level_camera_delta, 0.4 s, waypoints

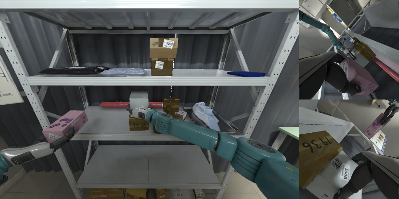R -59 262 538, -8 0 100, -100 0 -8, 96, tips 15 -13 123, 21 110 122, 4 108 124. L -364 275 332, 1 -8 100, -100 0 1, 69, tips 16 -6 125, 21 -89 126, 4 -90 125. Base. Head 0 22. Camera 426, 0 37 93, 100 0 0

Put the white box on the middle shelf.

R503497464500500500496t501534504i499476506m500487501 L500499499500500500485t501471497i499520499m500510499 B500500500
